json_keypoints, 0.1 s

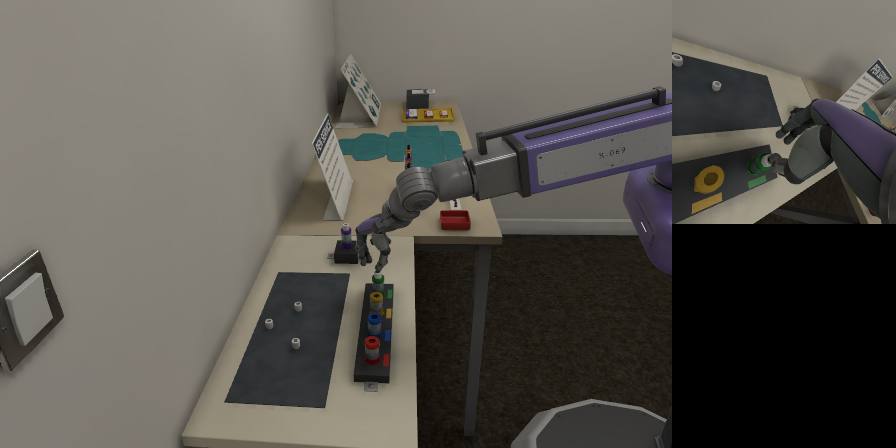R 651 113 87, -1 1 -100, 83 -56 -1, 24, tips 16 29 121, 24 68 123, 6 68 123, -9 31 78, -18 32 70. Base. Camera 423 1030 671, 28 -84 -46, -96 -29 -6
{"arm": {"points": [651.3, 111.2, 207.0, 632.4, 125.3, 87.3, 669.0, 100.7, 86.7], "thumb": [16.0, 29.0, 120.6], "index": [23.8, 68.2, 122.8], "middle": [6.4, 68.1, 123.1], "ring": [-8.9, 31.1, 78.1], "little": [-18.4, 32.1, 69.9]}, "base": [0.0, 0.0, 0.000]}

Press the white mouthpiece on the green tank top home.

{"arm": {"points": [651.7, 111.7, 209.4, 631.7, 125.4, 89.4, 671.8, 98.3, 89.5], "thumb": [13.1, 24.5, 124.1], "index": [23.8, 68.5, 123.1], "middle": [6.4, 68.4, 123.4], "ring": [-9.2, 30.8, 77.6], "little": [-18.1, 32.4, 70.5]}, "base": [0.1, -0.2, 0.000]}
